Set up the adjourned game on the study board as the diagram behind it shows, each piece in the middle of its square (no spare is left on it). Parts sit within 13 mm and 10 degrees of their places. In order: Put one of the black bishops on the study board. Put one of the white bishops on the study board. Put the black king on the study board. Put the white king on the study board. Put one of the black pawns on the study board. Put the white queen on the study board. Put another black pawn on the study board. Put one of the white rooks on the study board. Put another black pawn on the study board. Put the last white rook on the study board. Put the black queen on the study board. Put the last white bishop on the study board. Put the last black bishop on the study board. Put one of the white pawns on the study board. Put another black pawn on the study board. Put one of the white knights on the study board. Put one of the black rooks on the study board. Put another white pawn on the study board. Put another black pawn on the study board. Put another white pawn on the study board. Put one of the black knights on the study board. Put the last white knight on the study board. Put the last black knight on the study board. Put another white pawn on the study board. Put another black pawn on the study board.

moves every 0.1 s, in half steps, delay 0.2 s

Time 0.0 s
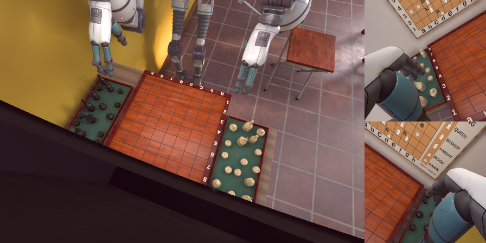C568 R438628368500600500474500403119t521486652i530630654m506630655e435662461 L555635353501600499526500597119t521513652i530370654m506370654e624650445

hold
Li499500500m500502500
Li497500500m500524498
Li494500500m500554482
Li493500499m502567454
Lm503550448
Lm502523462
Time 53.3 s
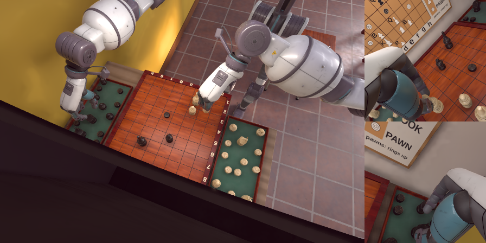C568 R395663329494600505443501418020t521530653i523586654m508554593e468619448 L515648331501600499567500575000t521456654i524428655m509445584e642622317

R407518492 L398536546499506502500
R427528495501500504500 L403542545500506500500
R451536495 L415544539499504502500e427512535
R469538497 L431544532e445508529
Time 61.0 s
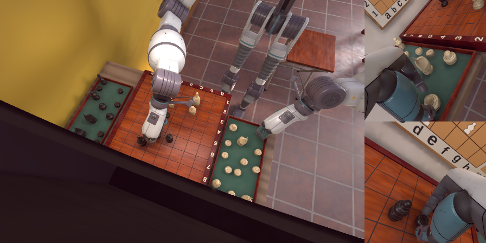C568 R471681310491599506450501413012t522536653i524580655m509555585e489641444 L586682313500600499581501558015t521466654i523417654m509446593e720603326

hold
hold
L500500500
hold
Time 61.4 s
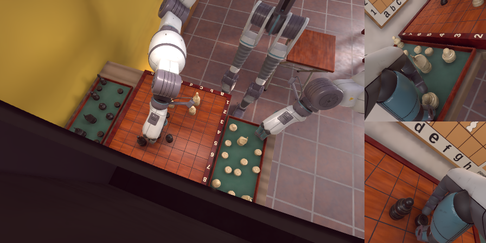C568 R471681310491599506450501413012t522536653i524580655m509555585e489641444 L586683312500600499581501558015t521466654i523417654m509446593e720603327

Rt501502500i500498500 L500500500500502500500t500495500i500502501
R500500500500502500500t501500500i500499500 Lt500494500i500503501
Rt500499500i500501500 L500500500500504500500i500504500
R500500500500502500500 Lt500494500i501507500
Rt500499500i500501500 Lt500495500i501507500
Rt500499500i500502500 Lt500499500
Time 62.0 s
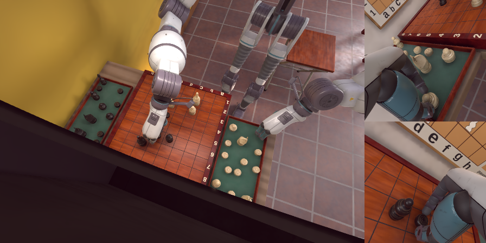C568 R471681310491599506450501414013t522534653i523581655m509555585e489641444 L586683313500600499583501556008t521461654i523420655m509446593e720603327

Rt500497500i500503500 Lt500497499i500503499m500500499
Rm500500501 Lt501495498i501504498m500500496
R500496500i499502500m500500503
R500490500t500498500i499502500m500499506 Lt501492498i501506498m500500496
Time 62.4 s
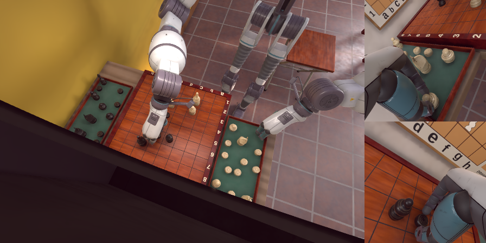C568 R471681310491599506449500414017t522532653i524584655m509555585e489641444 L586683313500600499583501556004t521459654i524424655m509446592e720603327

R500478500m500500503 Lm500500496
R500468500m500500503 Lm500500496
R499458502m500500503 L498496499
R496454505500502500500m500500503 L497486501t501494499m500500497
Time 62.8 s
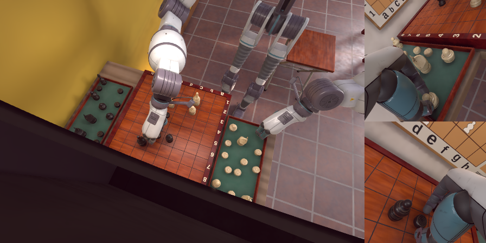C568 R471678310491599506449500414019t522531653i523586655m509554589e489640444 L586683313500600499583501556002t521457653i524424655m509446587e720603327

R489452513500504500500 L489472507
R480452520501506498500m500500501e478484509 L477458515
R474458531501510498500e477484517 L461452526
R465466538499512497500 L444450537
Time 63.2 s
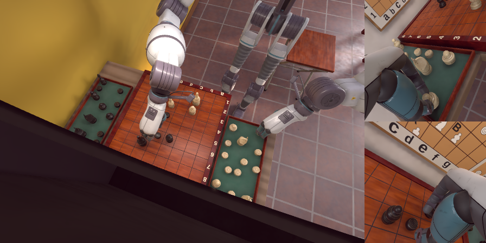C568 R470669312491599506448500415020t522530653i523586655m509554592e486638445 L585679313499600499583501556002t522457653i524424655m509445584e719603325

R457476548499516497500 L428448546501502498500
R449486558499518497500 L419448553
R444496565499522497500 L414448556500502500500e406540472
R438506571499524497500 L413450558500502500500e399536474
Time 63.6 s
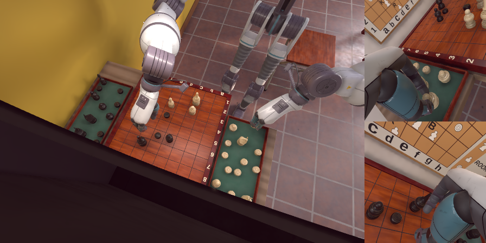C568 R462662321493600506440501420019t522530653i523586655m509554593e482636452 L573669321500600499583500556002t522457653i524424655m509446584e707609321

R435512574496524499500 L413454558500504500500e393536478
R436516575496524499500 L412456559e387536482
R438522577499524497500 L415464558e385534488
R436524575499526497500 L413466558500502500500e383530493
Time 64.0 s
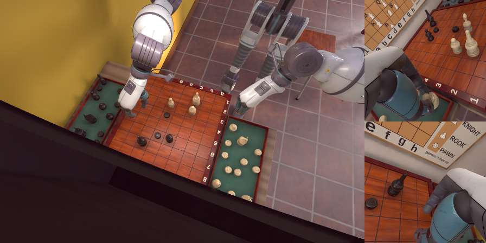C568 R450663335496600504428499431019t522530653i523586655m509554593e480636464 L555659332500600499584501554002t522457653i524424655m509446584e686616317

R435526574496524499500 L414474556500504500500e383528500
R436532575496524499500 L413484558e383526504
R438532575498524499500 L413496558e387528512
R440528570498524499500 L413504558498502499500e391526518
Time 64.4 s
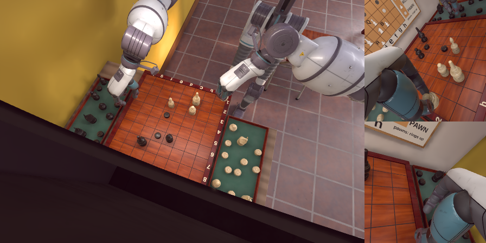C568 R436669352498600502416500446019t522530653i523586655m509554593e480636477 L536653346500600500585500553002t522457653i524424655m509446584e663622316

R445530563498520499500 L414520556e400528527
R452532555498518499500 L415538556499504502500e411530533
R463526544497514501500 L424550551e427530535
R472526535499512502500 L437562543
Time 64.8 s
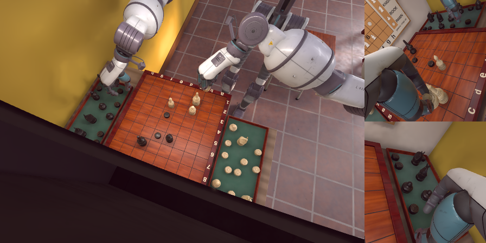C568 R426675363499600501410500457019t522530653i523586655m509554593e481635486 L520655356501600499585500552002t522457653i524424655m509446584e642628321

R480520525499508502500 L452564532
R486514516500506500500 L469558521
R492512510 L485544512
hold
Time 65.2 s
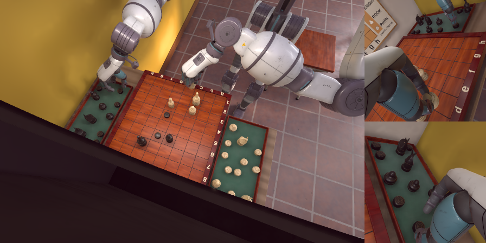C568 R420679370499600500407499464019t522530653i523586655m509554593e482636489 L508667364500600499586500551002t522457653i524424655m509446584e633634328

L500506500
hold
R500500500
R500502500 L500502500
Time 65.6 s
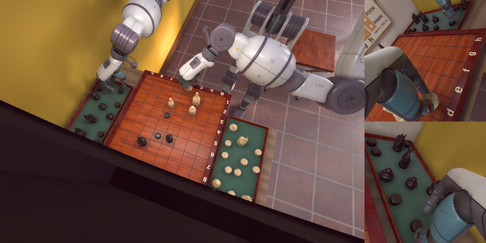C568 R420680371499600500406499465019t522530653i523586655m509554593e482636489 L507671364500600499586501551002t522457653i524424655m509446584e633635329

R499512502 L502510501
R501524503 L502520501
R501532503 L502526501e506502500
R500530500 L501522498e504500499
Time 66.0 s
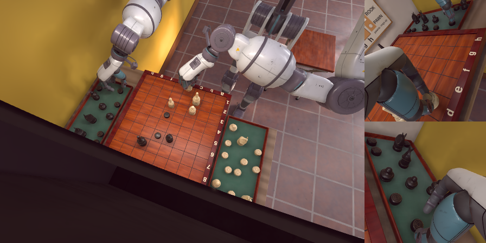C568 R420683371499600500406499465019t522530653i523586655m509554593e483637490 L507674365500600499586501551002t522457653i524424655m509446584e634636330

R501522498 L499514497
R501516498 L500510500
R500506500 L500504500
hold
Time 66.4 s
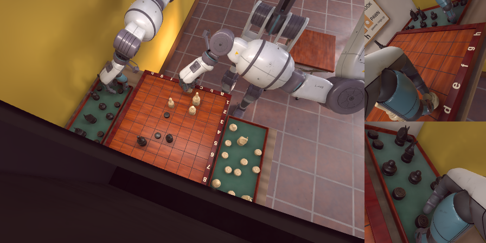C568 R420687371499600500406499465020t522530653i523586655m509554593e484638489 L507677364499600499586501551002t522457653i524424655m509446584e634636330

hold
hold
R499504502500498500500t500501500i500498500 L500500500501502498500t500496499i500504500
Rt500505500i501495500 L500500500501504498500t500499500i500501500
R500504500500498500500 Lt500501500i500500499
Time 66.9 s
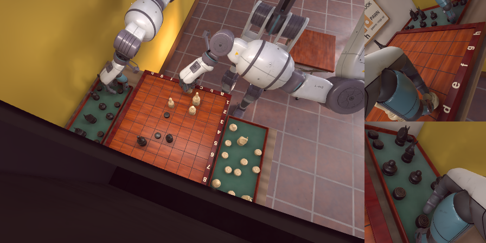C568 R420687371499600500407499464019t522530653i523586655m509554593e484638489 L507677365500600499587500550002t522457653i524424655m509446584e634636330

R500506500i500494500 Li500499499
Rt500505500i500495500 Lt500501500
Ri500495500 L498498499t500501500i500498500
R499506502t500501500i501494500 L498488499t500503500i499497500
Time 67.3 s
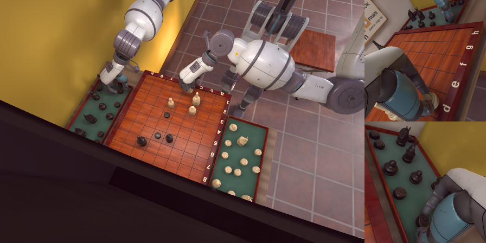C568 R420687371499600500407499464013t521534653i523580655m509554593e484638490 L507677365500600499587500549004t521459654i524423654m509446584e634635330

Rt500503499i501496499m500500499 L500474500t500509499i499493500m500500503
Rt500504499m500500497 L501456498t500507499
Rt500507499i500495499m500499496 L504442495t500505500i500497501
Rt500506499m500500496 L514432484m500500503e503474475
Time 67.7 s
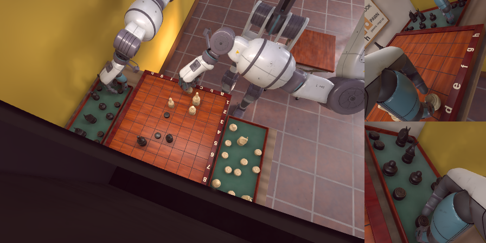C568 R420687371499600500407499464012t522534653i524579655m509554591e484638490 L507671364500600499587500549014t521466653i523417654m509446586e634634329

R500504500m500500496 L527432472500500500500i500501500e516468468
R499494502 L542438454m500500503e538466461
R502480501 L557450444m500500503e559468462
R511462493500498500500 L570466432e581468464
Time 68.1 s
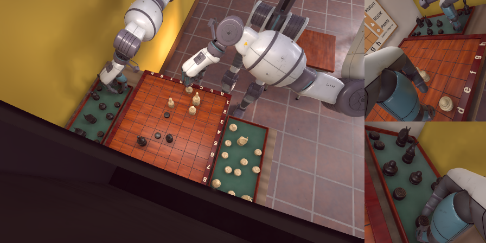C568 R420686371499600500407499464012t521534653i523579656m509554587e484638490 L514658358500600499587501549015t521467654i523417655m509446589e637629323

R524450481500494500500 L578482426m499500503e596470469
R544456467500488500500 L581506423e608474478
R562464452501484498500 L581522423e612476486
R573472441501480498500 L579534423500498500500e613476493
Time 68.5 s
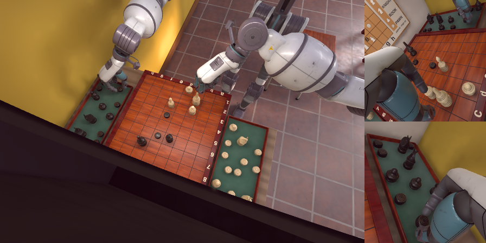C568 R424679368499600500408499460012t521534653i523579656m509554586e483636489 L527655345500600499587501549015t521467654i523417655m508446592e656623317

R578482439503478499500 L581542423e611476498
R580492440501478498500 L581550425e607476503
R577496441500478500500 L576550428
R576502443501480498500 L565550439
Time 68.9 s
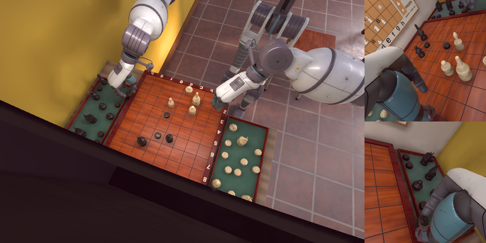C568 R439674356500600500415500447012t521534653i523579656m509554586e483638482 L543662330500600499587500550015t521467654i523417655m508446592e678618316

R571502447501482498500e507510464 L552548451
R554506458501486498500 L536540466
R534506472500490500500 L521532478
R515506488 L510520491
